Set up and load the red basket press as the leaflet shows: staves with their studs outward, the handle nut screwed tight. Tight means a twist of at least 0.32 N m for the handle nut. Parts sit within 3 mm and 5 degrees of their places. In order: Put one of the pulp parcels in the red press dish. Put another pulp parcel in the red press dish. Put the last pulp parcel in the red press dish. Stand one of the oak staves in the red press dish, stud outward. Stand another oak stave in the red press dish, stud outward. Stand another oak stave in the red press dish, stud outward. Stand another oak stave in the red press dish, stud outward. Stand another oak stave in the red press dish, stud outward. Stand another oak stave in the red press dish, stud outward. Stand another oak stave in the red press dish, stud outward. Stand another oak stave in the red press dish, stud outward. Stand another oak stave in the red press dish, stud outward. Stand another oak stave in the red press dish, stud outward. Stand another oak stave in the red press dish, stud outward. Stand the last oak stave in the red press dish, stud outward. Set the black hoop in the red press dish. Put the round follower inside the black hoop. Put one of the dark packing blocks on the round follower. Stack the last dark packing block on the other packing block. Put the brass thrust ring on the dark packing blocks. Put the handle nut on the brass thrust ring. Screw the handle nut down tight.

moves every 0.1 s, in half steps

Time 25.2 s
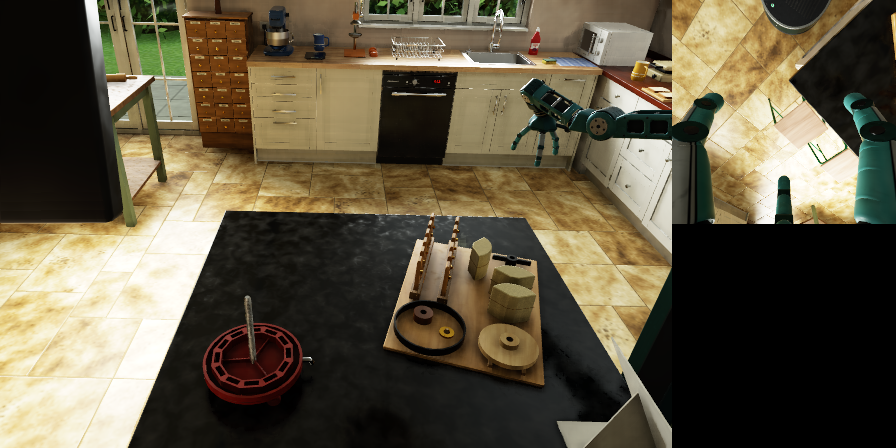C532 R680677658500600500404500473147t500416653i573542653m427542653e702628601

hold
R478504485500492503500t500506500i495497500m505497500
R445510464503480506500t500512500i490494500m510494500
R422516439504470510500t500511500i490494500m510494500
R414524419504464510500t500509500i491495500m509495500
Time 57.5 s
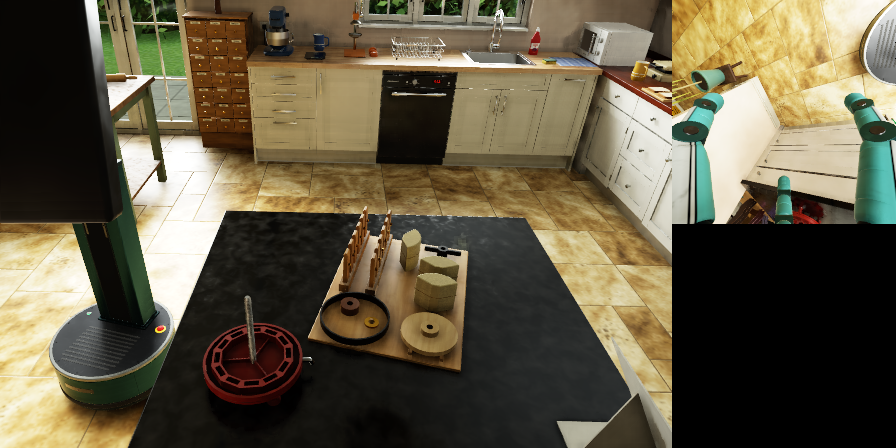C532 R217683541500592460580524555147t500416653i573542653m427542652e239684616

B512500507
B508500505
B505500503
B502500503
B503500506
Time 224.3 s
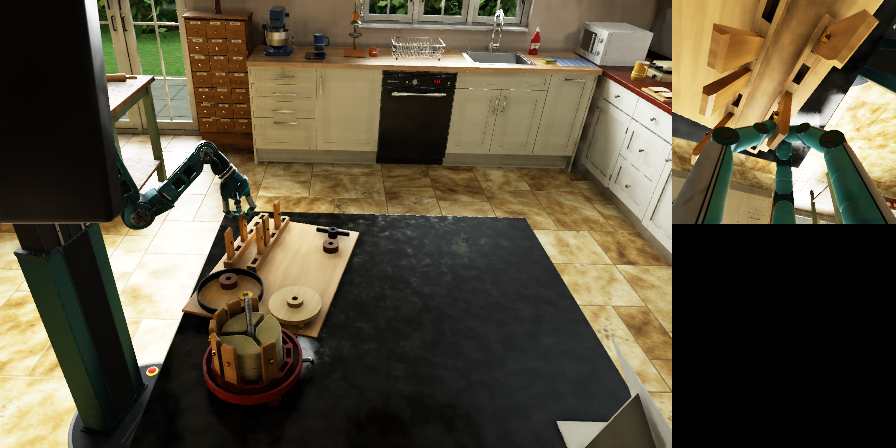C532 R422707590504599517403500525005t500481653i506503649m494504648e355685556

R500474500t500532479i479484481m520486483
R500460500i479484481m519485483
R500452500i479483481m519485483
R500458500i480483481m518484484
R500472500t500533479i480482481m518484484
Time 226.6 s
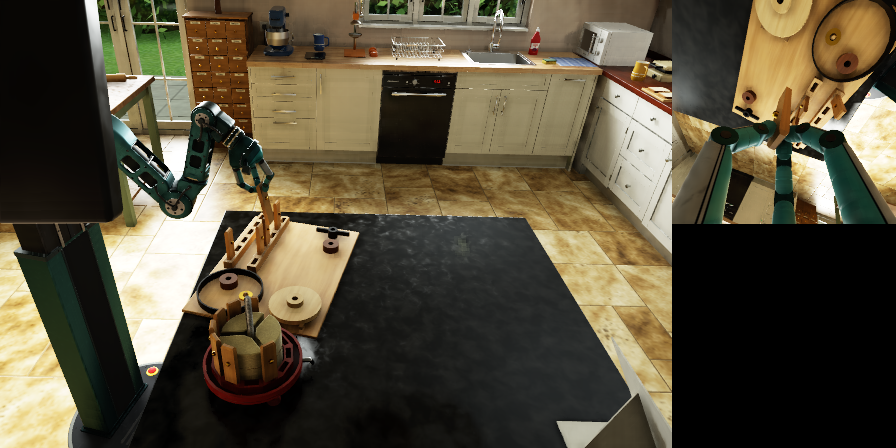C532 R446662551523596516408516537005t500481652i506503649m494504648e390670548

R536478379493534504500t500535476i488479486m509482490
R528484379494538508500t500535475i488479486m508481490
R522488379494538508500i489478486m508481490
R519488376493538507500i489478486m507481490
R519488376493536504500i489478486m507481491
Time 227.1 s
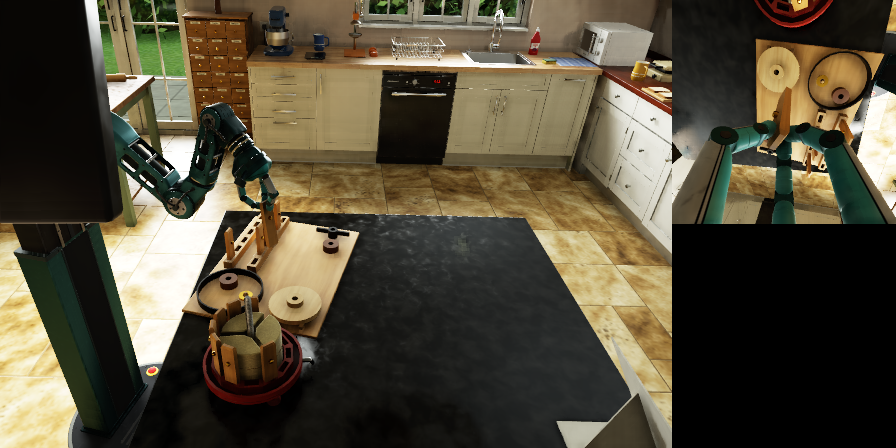C532 R454658519520598504424513564005t500481652i506504649m494504648e398662534

R521484377490534501500i489478487m507481491
R523484377487532496500i489478487m507481491
R521484377486530494500i489478487m507481491
R516486379486528494500i489478487m507481491
R512488377487526496500t500536475i489478487m507481491
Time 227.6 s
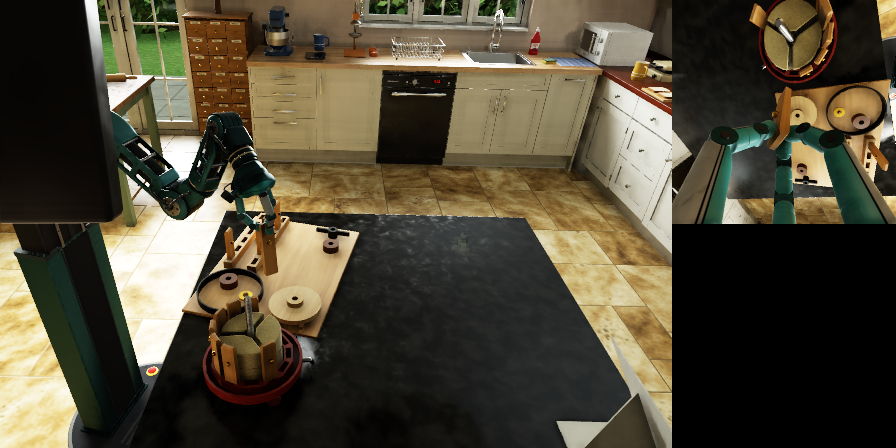C532 R459654485520597489445521581005t500482652i506504649m494504648e401654521

R509492374487526496500i489478487m507481491
R504500374489524497500i489478487m507481491
R499508376490524498500i489478487m506481491
R494520375496524499500i489479487m506481491
R492534380501522499500t500536474i489479486m506481491
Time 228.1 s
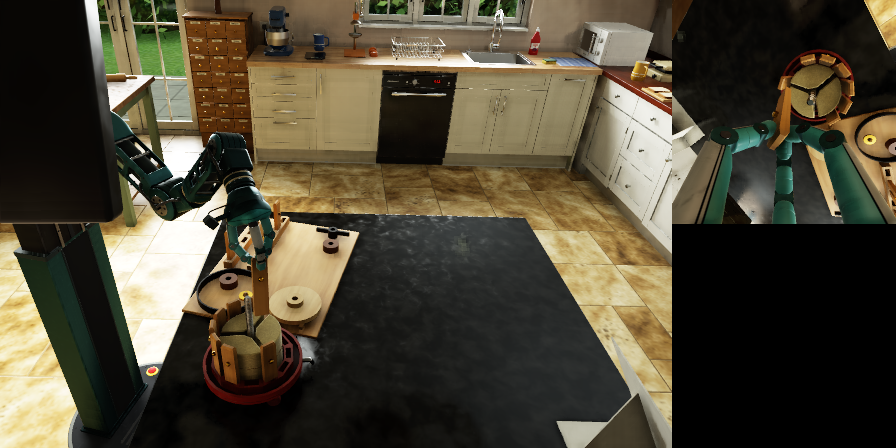C532 R459655452517596478465527590005t500482652i506504649m493504648e400647507

R489556391509522497500i489479486m506481491
R488578406517522497500i489479487m506481491
R486600428524522496500i489479487m506481491
R487610454528522495500i489479487m506481491
R489608486527518493500i489479487m506481491
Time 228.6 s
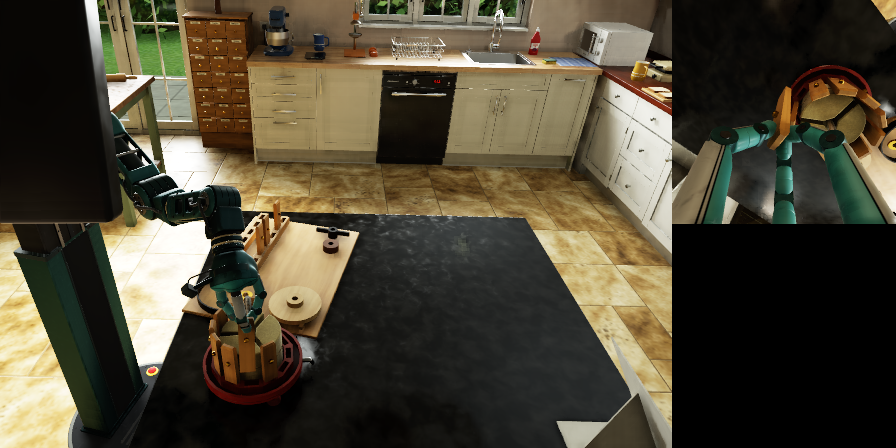C532 R455676430515599492484510598005t500482652i506504649m493504648e396638494

R493594513520514495500i489479487m506481491
R497564528510506496500i489479487m506481491
R499534531i489479487m506481491
R500516525i489479487m506481491
R500510517i489479487m506481491
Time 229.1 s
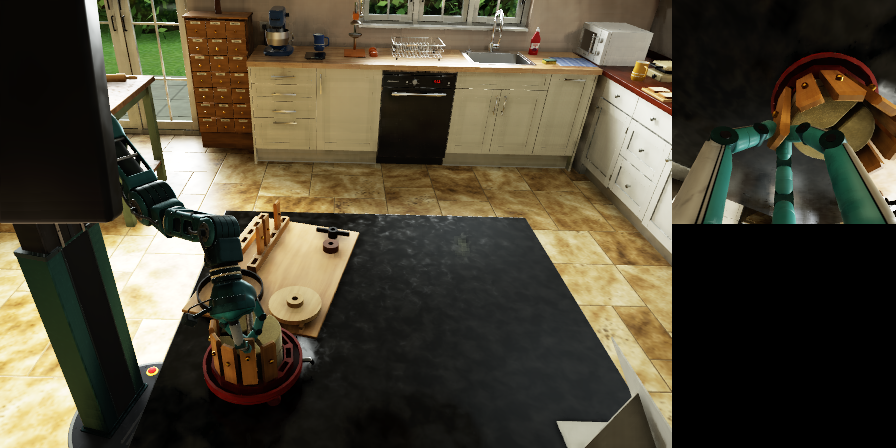C532 R454691435518598500490502600005t500482652i506504649m493504648e393644496

R498506507i489479487m506481491
Ri489479487m506481491
Ri489479487m506481491
Ri489479487m506481491
Ri489479487m506481491
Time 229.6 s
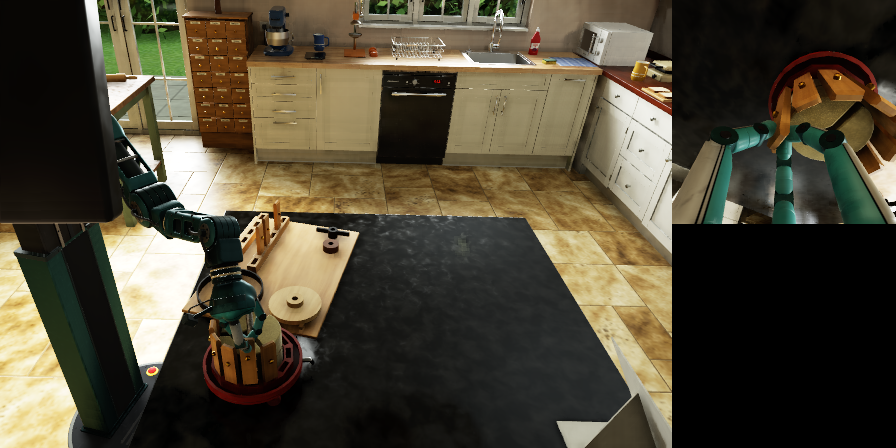C532 R453692435518598500490501599005t500482652i506504649m493504648e393645497

Ri489479487m506481491
Ri489479487m506481491
Ri489479487m506481491
Ri489479487m506481491
R500502500506502500500i489479487m506481491
R501506501508502500500i489479487m506481491
R500510500506500500500i489479487m506481491
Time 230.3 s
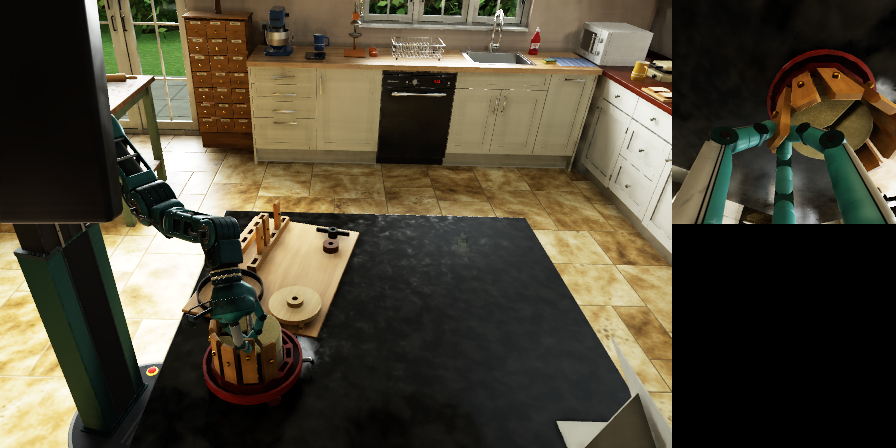C532 R454692436518598503491498600005t500482652i506504649m493504648e394643496

R499512501i489479487m506481491
R499512501i489479487m506481491
R500510500i489479487m506481491
R500512500i489479487m506481491
R500512500i489479487m506481491
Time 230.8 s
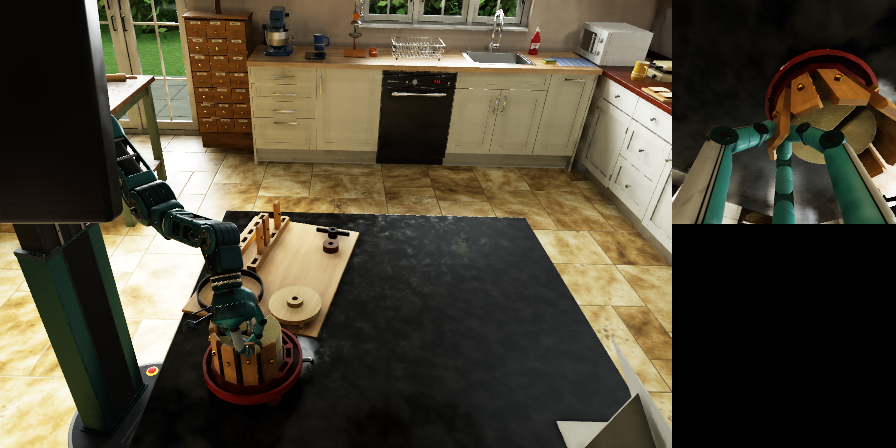C532 R453695436518598504491497600005t500482652i506504649m493504648e393644496

R500512500i489479487m506481491
R501510501i489479487m506481491
R501510501i489479487m506481491
R499512501i489479487m506481491
R499510501i489479487m506481491
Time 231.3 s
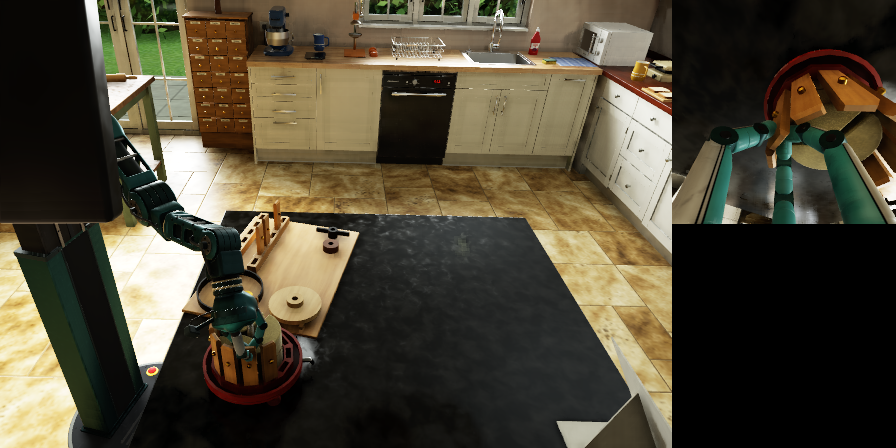C532 R454699436518598504491497600005t500482652i506504649m493504648e393644496

Ri489479487m506481491
Ri489479487m506481491
Ri489479487m506481491
Rt500533477i488481487m508483491
R500500500t500518491i493493495m505494497
Rt500499500i500500501m500500501
Ri501501500m499500500
Rt500499500i501501500m499501500
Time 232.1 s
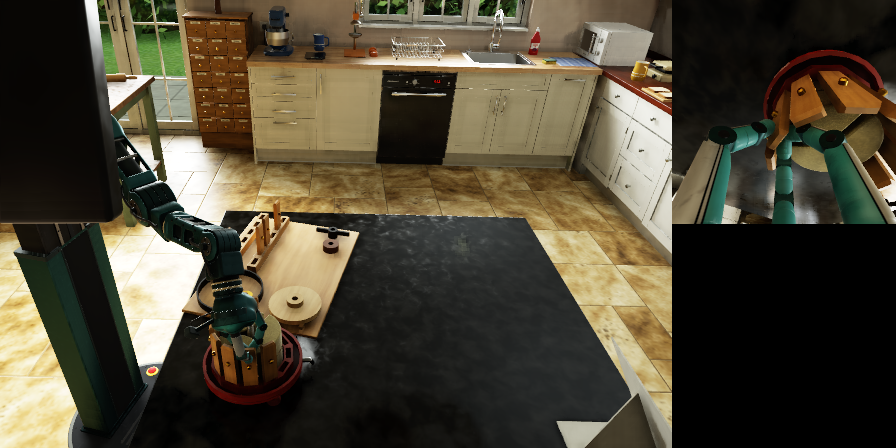C532 R453699436518598504491498600009t500478653i507504649m492504649e393644496

Rt500500499i502501499m498501499
Rt500498500i503502500m497502500
Rt500491500i514508502m486508502
Rt500489500i517510503m483510503
Rt500494500i513507503m487507503
Rt500501500
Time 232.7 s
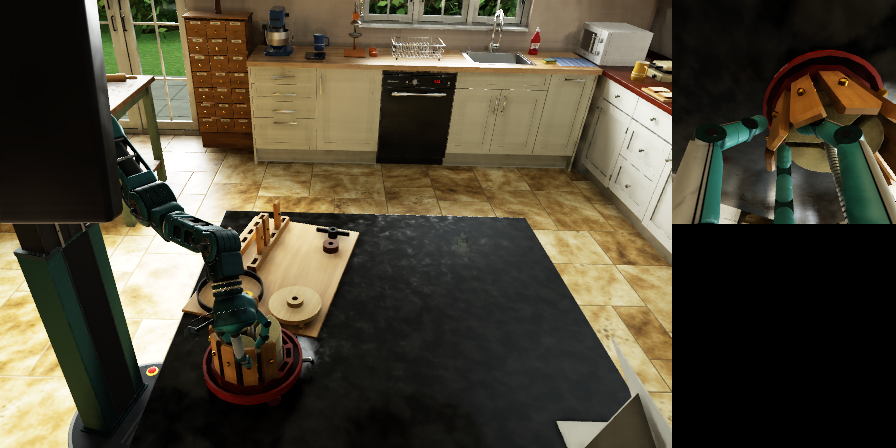C532 R453699436518598504491497600039t500468652i523513652m477513651e393644496

Rt500503500
hold
hold
R500498500
R503474500497500500500
R506438500496498501500
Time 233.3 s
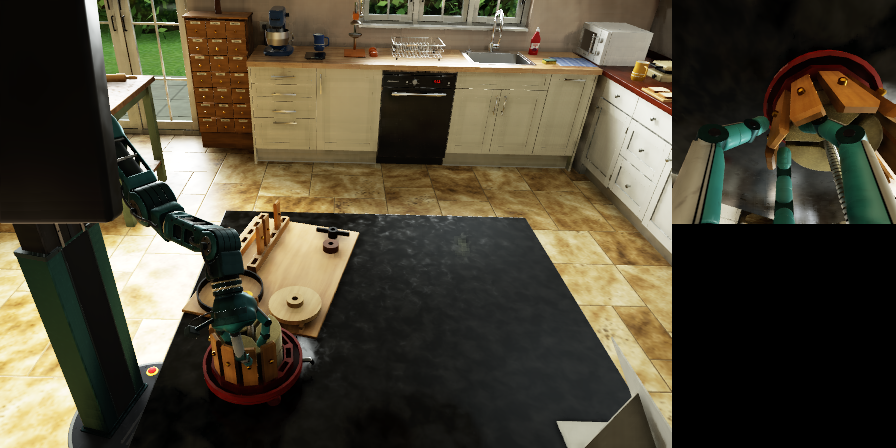C532 R454697436518598504491498600040t500471652i524514652m476514652e393644496

R525416517486492503500
R553410541472482505500
R569420569466478508500
R571432590469478508500
R558450606474478508500
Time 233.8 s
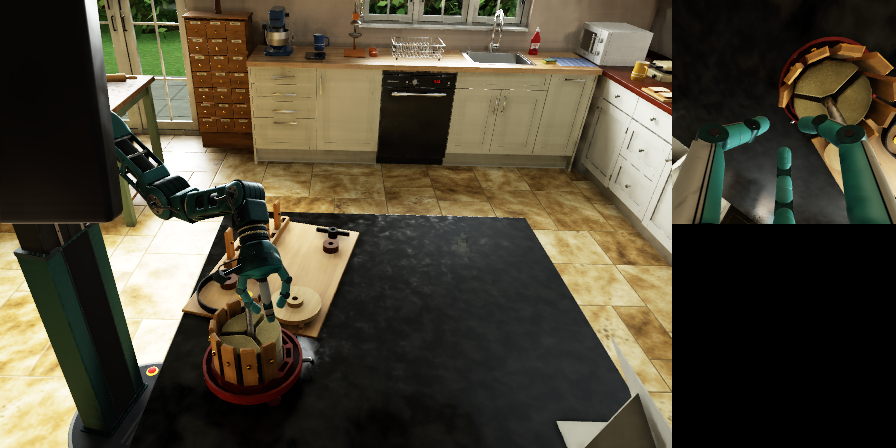C532 R466676448514598484476519595040t500471652i524514652m476514652e401645507

R542464615479480510500
R525482623486482511500
R512498628494484514500
R501512627498484516500
R493520629501486516500
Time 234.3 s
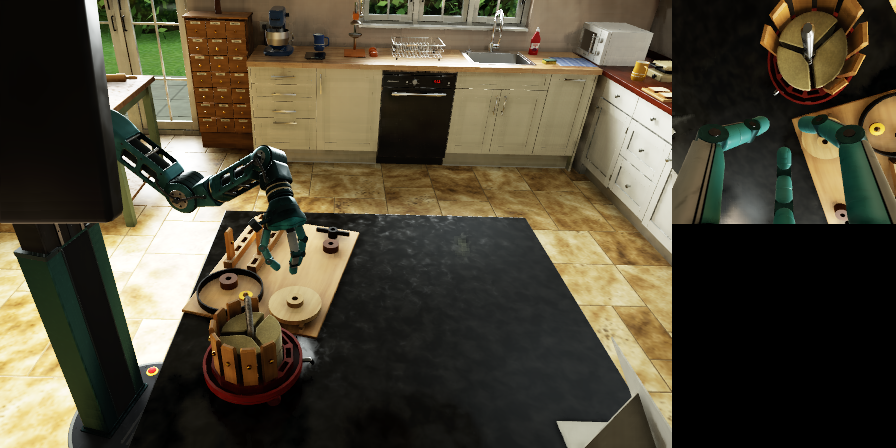C532 R472672480508596474458527587040t500471652i524514652m476514652e405652527

R485530626503486517500
R481534624505484517500
R475536621505480517500
R472534621507478516500
R470536621507476513500
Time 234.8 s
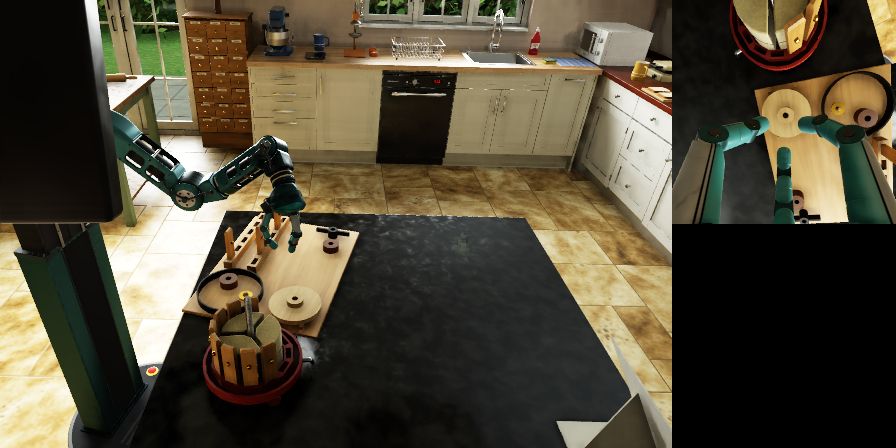C532 R467681513498597477441517579040t500471652i524514652m476514652e401660543

R465536620505472511500
R461536618505470511500
R457534619505468511500
R454532617506464509500
R448532614504462507500
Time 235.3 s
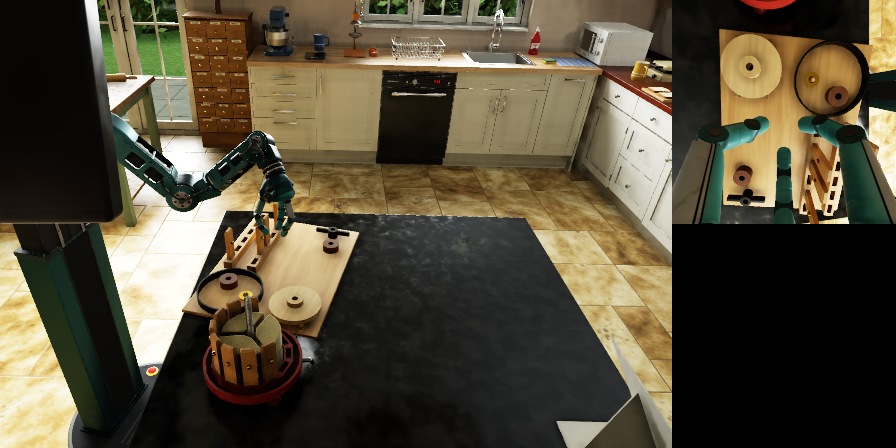C532 R456690544495598480420508560040t500471652i524514652m476514652e390669556

R440532611504460507500
R434532608507460507500
R440530591506464506500
R449524568506470506500
R467516543504480504500
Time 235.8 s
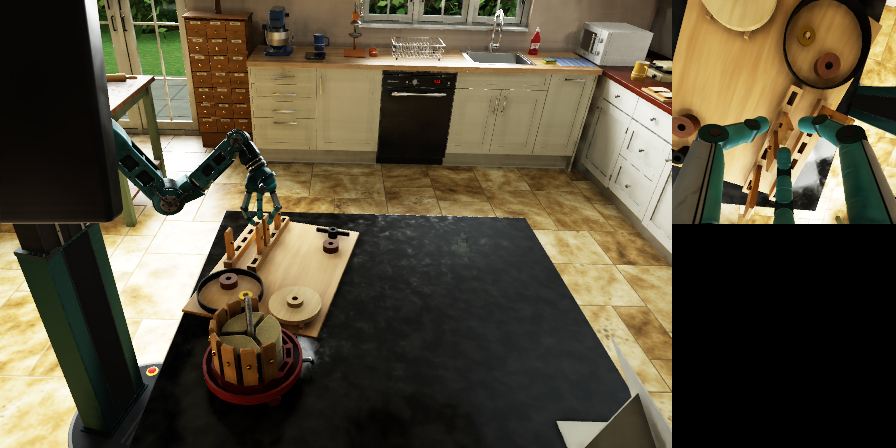C532 R441697570496598482405502530040t500471652i524514652m475514652e376677563

R481510524503490503500
R491506508501496501500
R497502503501498501500
hold
hold
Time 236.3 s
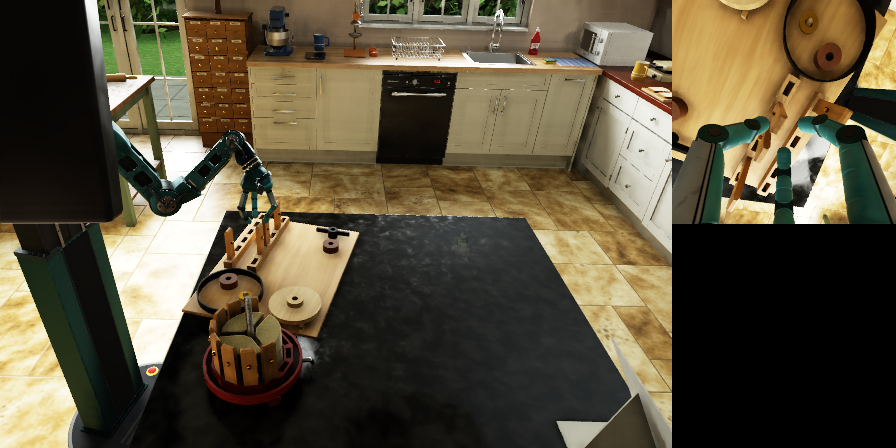C532 R439699573496599483403500525040t500471652i524514652m476514652e374678563

hold
R500520500499500501500t500503500i497498500m502499500
R499538501t500505500i496498500m504498500
R499542501t500505500i496497500
R499532501t500505500i496497500m504498500
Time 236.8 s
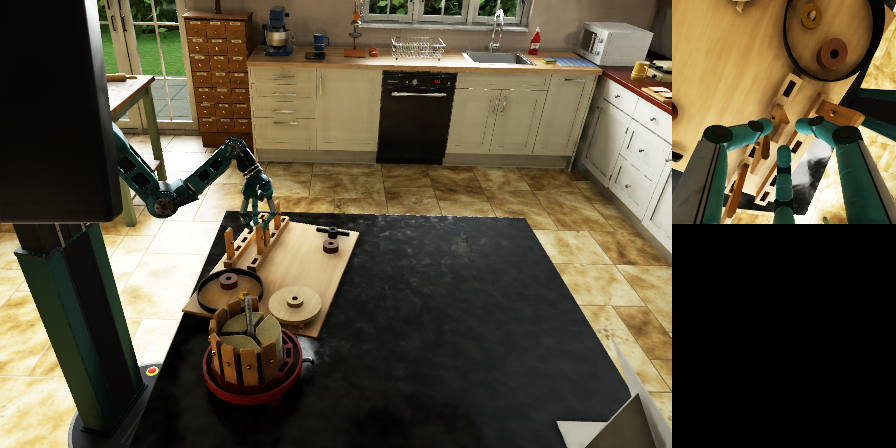C532 R438706573495598483403500525031t500476652i521512653m479512652e372679562

R500520500t500505500i496497500m504498500
R500510500t500505500i496497500m504498500
Rt500505500i495497500m504498500
Rt500505500i495497500m504498500
Rt500505500i495497500m504498500
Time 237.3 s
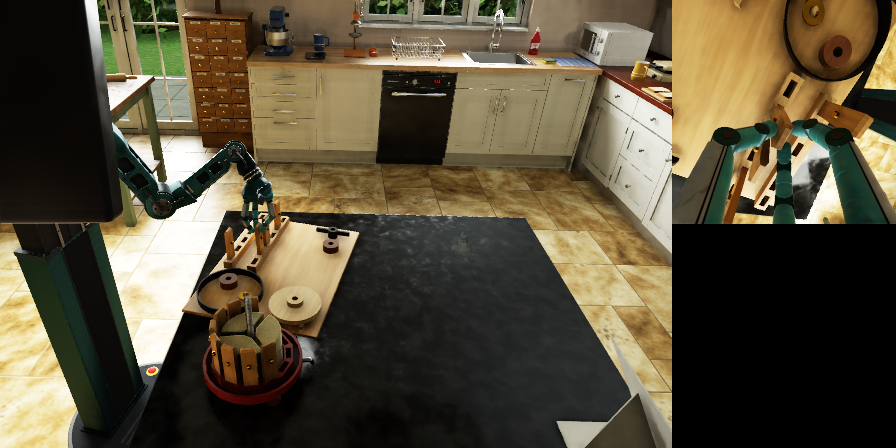C532 R438708573495598483403500525018t500483653i514508653m484509653e370679562

R500500500t500499500i499500500m502499500
Rt500511494i486492491m513492492
Rt500523487i473484480m526485482
Rt500531480i466480471m532481473
Rt500532479i472483476m525485480
R500496500t500532480i476485479m521487483
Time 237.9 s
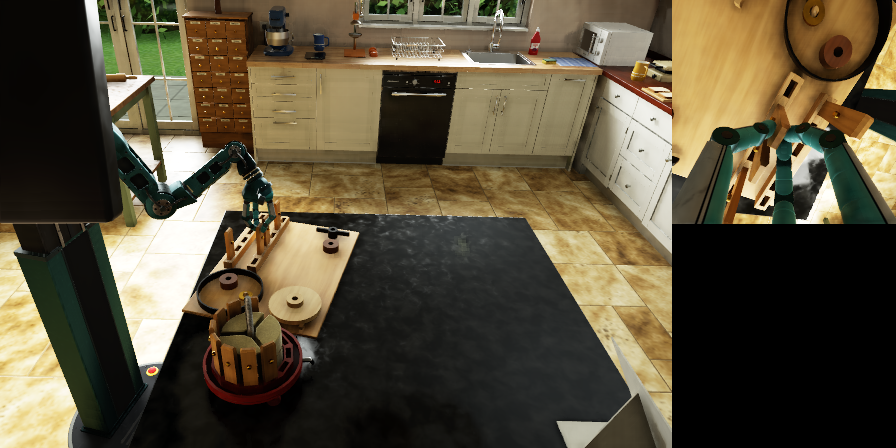C532 R438708573495598483403500525005t500481653i506503649m494504647e370679562

R500492500i478485480m519487484
R500484500t500533479i478485480m519487484
R500474500i478484480m518486484
R500460500i479484481m518486485
R500452500i479483481m518486485
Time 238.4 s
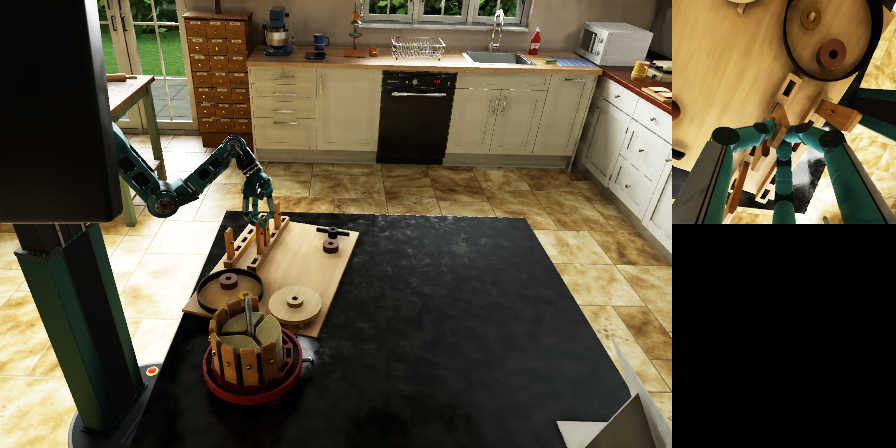C532 R438702573496598483403500525005t500481653i506503649m494504648e372678563

R500458500i480483481m517485485
R500470500t500532480i474485476m524486479
R500486500
hold
hold
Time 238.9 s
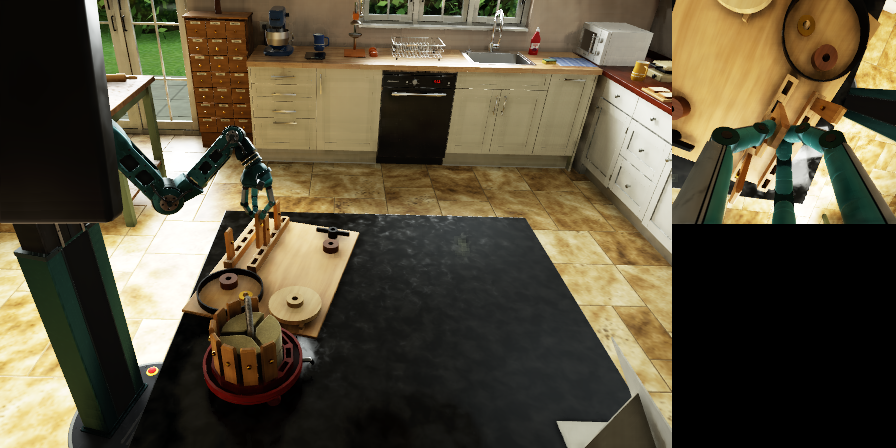C532 R438696573495598483403500525005t500481653i506503649m494504648e375677564

R542508501511520500500
R586516503524542496500
R616520496533560491500
R627518491540572487500
R629508481546580484500
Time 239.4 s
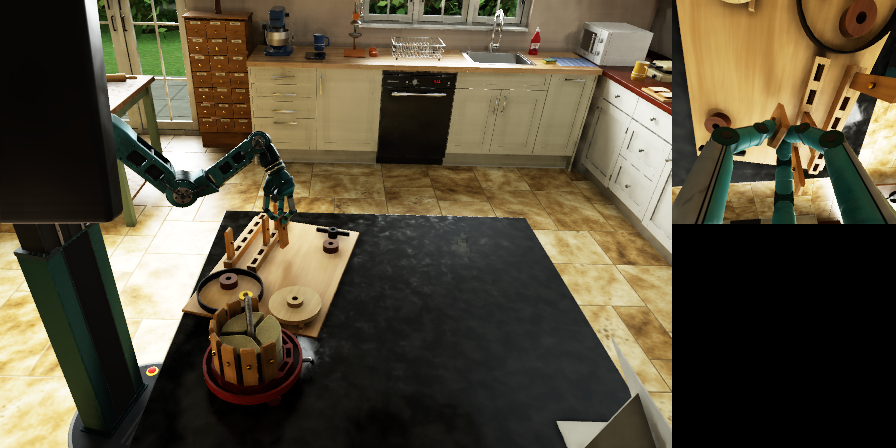C532 R460700574498600506420495560005t500481653i506503649m494504648e390668562

R626498473547584482500
R617490462548588481500
R610482455548588481500
R601474447547590482500
R593468438546592484500
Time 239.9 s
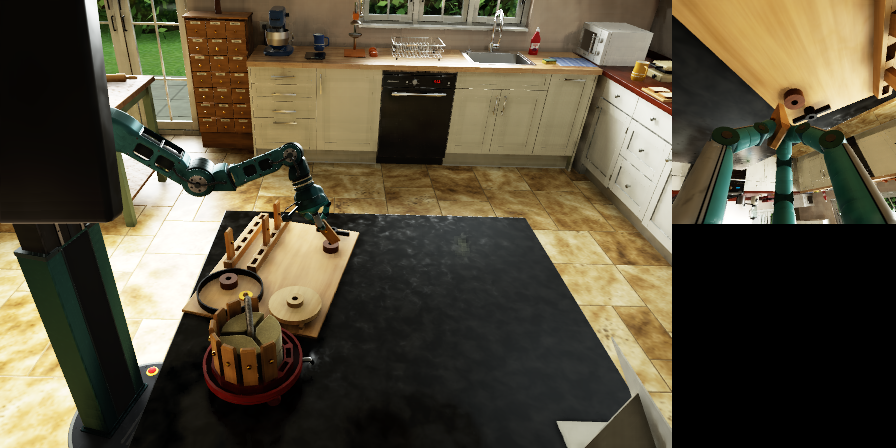C532 R491696565531588537481467593005t500481653i506503649m494504648e406654553

R582464429544592485500
R572462422543592487500
R561462413543594489500
R550462405541594491500
R536464399540594492500
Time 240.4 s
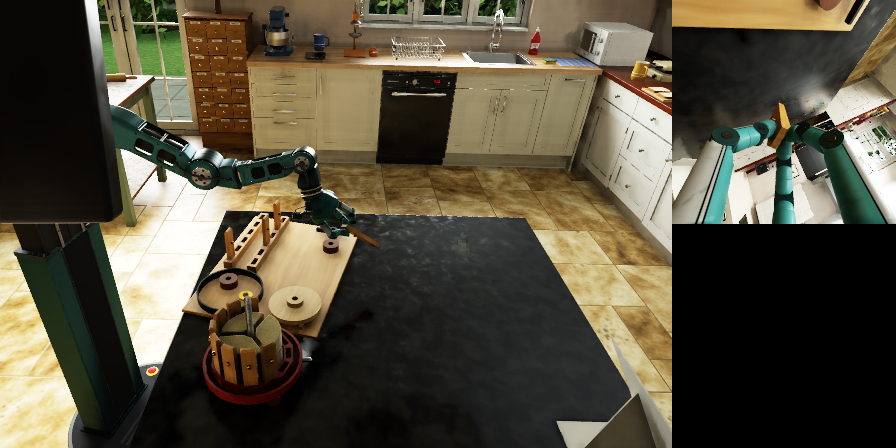C532 R510686543568569525545434560005t500481653i506503649m494504648e413643543

R526468394537594492500
R515474391535596494500
R505476387537596495500
R491480384537596495500
R479484384534596495500
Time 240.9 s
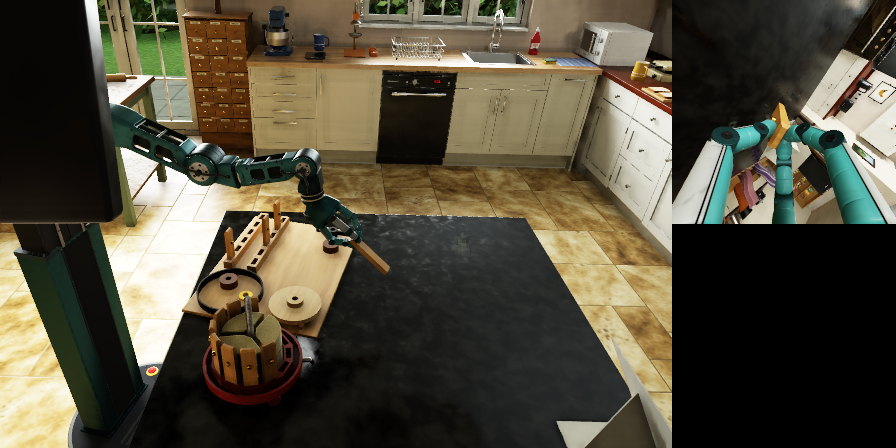C532 R513679513575563481561422484005t500481653i506503649m494504648e416636532

R468492389533596494500
R459496392533596494500
R452500396533596494500
R447502401534596492500
R442508411536596491500
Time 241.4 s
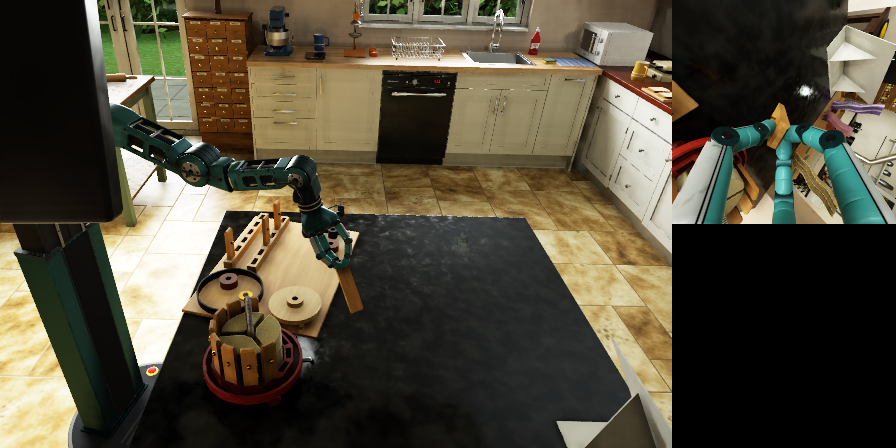C532 R502679484545571446514435425005t500481653i506503649m494503648e415631522

R441512418534596489500
R440514427534594489500
R440516435537592487500
R444516445537592484500
R451518452539594482500
